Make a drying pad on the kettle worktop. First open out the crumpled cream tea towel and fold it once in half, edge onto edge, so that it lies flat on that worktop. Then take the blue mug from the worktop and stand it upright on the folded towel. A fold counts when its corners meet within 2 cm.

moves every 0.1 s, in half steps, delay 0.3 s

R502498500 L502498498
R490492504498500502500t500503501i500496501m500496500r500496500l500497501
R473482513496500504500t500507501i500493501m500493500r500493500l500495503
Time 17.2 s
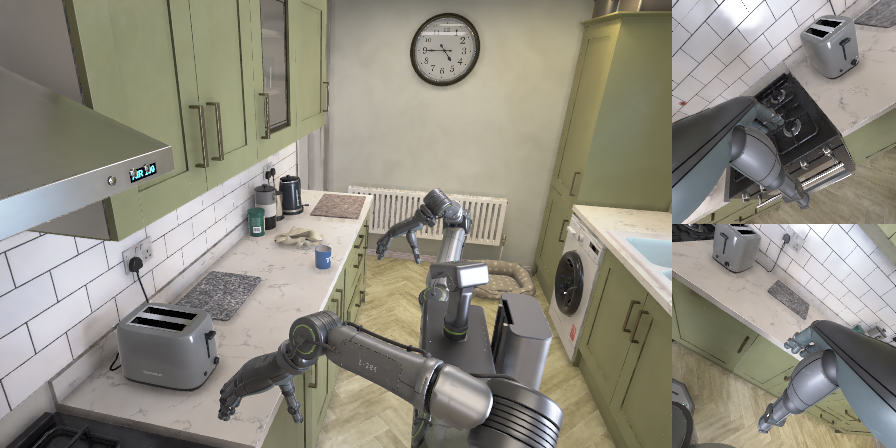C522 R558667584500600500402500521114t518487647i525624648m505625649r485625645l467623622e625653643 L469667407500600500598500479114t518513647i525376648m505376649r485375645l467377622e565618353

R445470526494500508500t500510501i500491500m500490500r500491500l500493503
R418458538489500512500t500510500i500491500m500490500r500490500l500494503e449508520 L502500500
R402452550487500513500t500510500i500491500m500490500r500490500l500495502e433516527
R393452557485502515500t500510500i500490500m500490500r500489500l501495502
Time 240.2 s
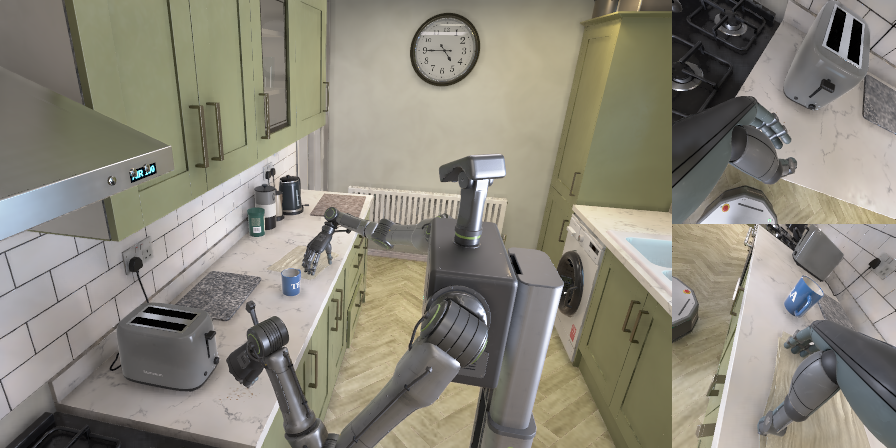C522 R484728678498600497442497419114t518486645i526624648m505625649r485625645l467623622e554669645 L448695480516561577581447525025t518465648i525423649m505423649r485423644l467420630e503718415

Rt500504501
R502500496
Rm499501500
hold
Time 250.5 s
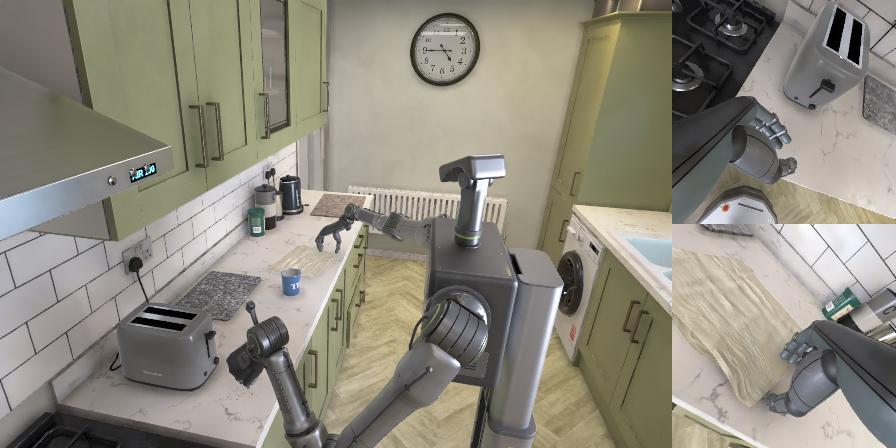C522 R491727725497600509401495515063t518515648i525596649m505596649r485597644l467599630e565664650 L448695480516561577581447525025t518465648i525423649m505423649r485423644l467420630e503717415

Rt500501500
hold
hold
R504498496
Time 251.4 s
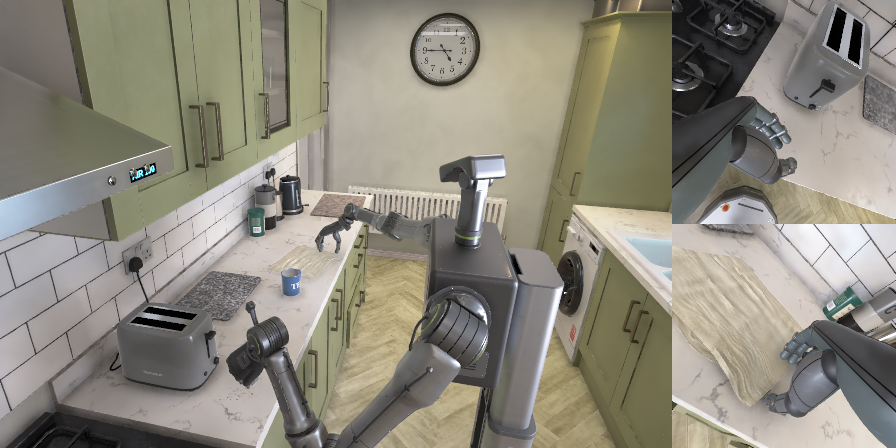C522 R491727725498600508401496515063t518516648i525596649m505596649r485597644l467599630e564663650 L448695480516561577581447525025t518465648i525423649m505423649r485423644l467420630e503718415

R490502496
R496508494
R502508494
R504506494e458476492
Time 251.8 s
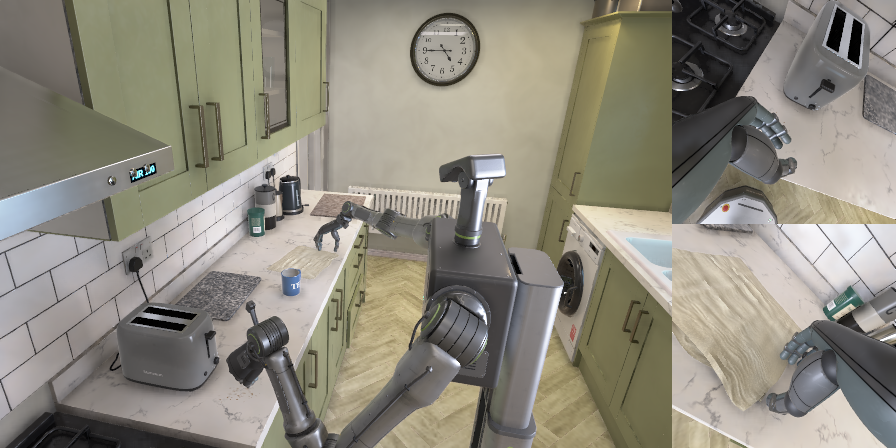C522 R489725726500600508401499515063t518516648i525596649m505596649r485597644l467599630e558659650 L448695480516561577581447525025t518465648i525423649m505423649r485423644l467420630e503717415

R504504492
R502504490500500498500
hold
hold
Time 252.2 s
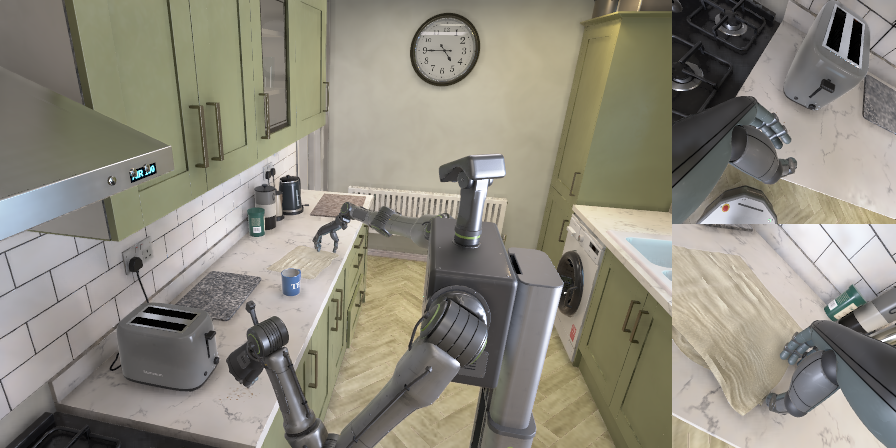C522 R488727726500600508401499515063t518516648i525596649m505596649r485597644l467599630e551655648 L448695480516561577581447525025t518465648i525423649m505423649r485423644l467420630e503717415

hold
Ri501500501
hold
hold
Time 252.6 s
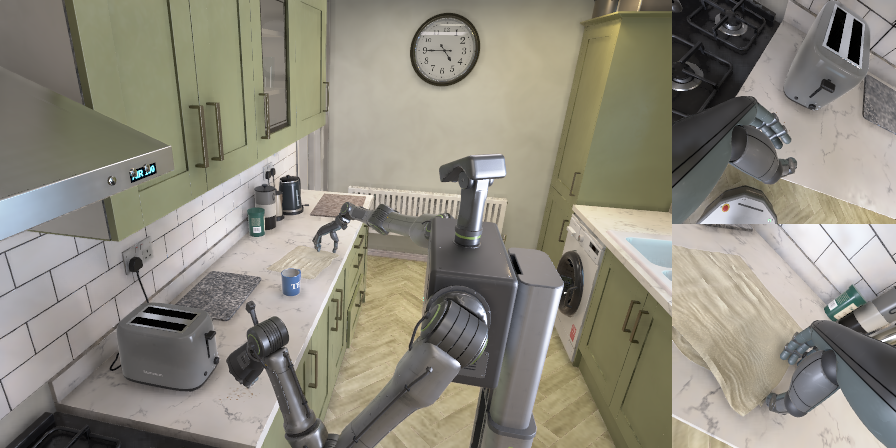C522 R488727726500600508401499515062t518516648i524595649m505596649r485597644l467599630e550655648 L448695480516561577581447525025t518465648i525423649m505423649r485423644l467420630e503718415

R506496492i501501500e508510500
R506488494t500502500i501499500m500498500r500498500l500499500
R508482496504504498500t500503500i500498500m500499500r500495500l500496500
R510480492508506500500t500511499i500493500m500497500r500494500l500494500 L502498498
R511484484t500502500i500498500m500499500r500499500l500499500
R513490481t500497500i500501500m500499500r500502500
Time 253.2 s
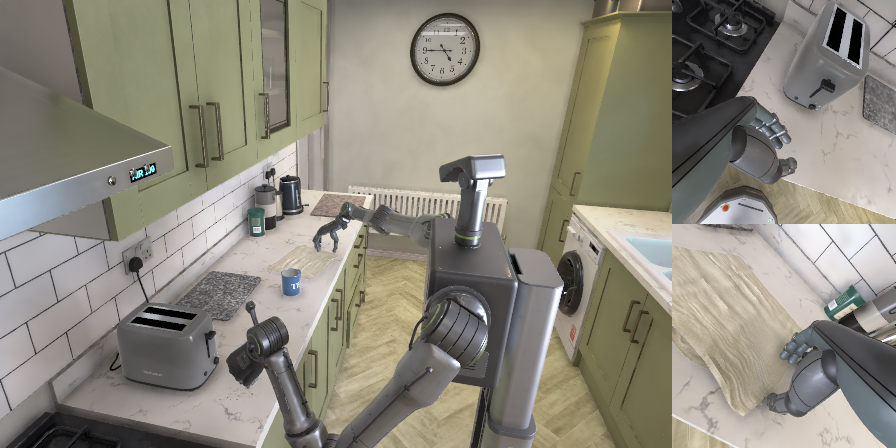C522 R488727726500600508401499515062t518516648i525595649m505596649r485596644l467599630e552656648 L448695480516561577581447525025t518465648i525423649m505423649r485423644l467420630e503718415

R509500482t500495500
R505508488500500502500
R502512492
R502512496
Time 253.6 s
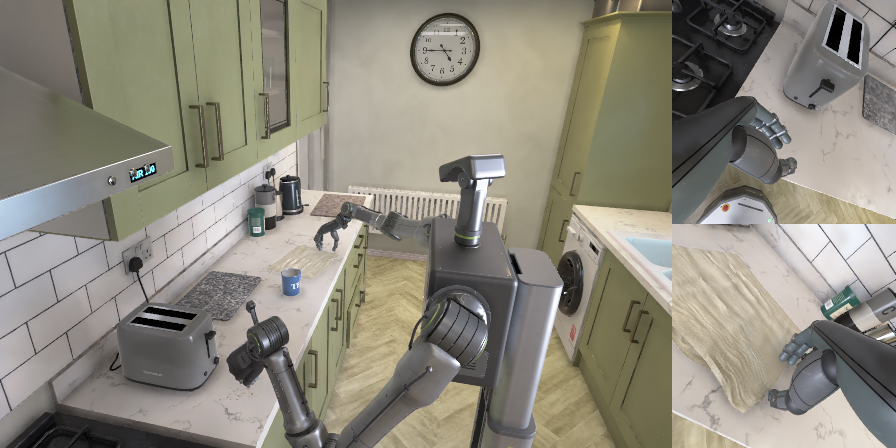C522 R490725726501599512402499517055t518520648i525592649m505594649r485593645l467596630e565663650 L448695480516561577581447525025t518465648i525423649m505423649r485423644l467420630e503717415

R502508496
R502502496
hold
hold
